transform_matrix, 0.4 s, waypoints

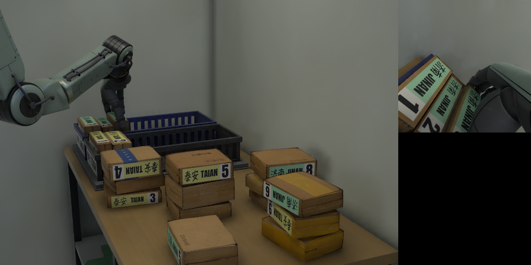R 530 316 107, 16 0 -99, 12 99 2, 115, tips 19 -14 146, 27 130 145, 5 128 150, -16 126 145. Base. Camera -22 -1221 521, 46 84 -27, 88 -48 -1
matrix: -0.979 0.122 0.161 0.530 0.124 0.992 0.003 0.316 -0.159 0.023 -0.987 0.107; gripper: 0.115; thumb: 0.019 -0.014 0.146; index: 0.027 0.130 0.145; middle: 0.005 0.128 0.150; ring: -0.016 0.126 0.145
base: 0.000 0.000 0.000

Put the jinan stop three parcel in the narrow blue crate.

matrix: -0.979 0.122 0.161 0.527 0.124 0.992 0.003 0.317 -0.159 0.023 -0.987 0.105; gripper: 0.110; thumb: 0.018 -0.007 0.147; index: 0.027 0.125 0.147; middle: 0.005 0.118 0.151
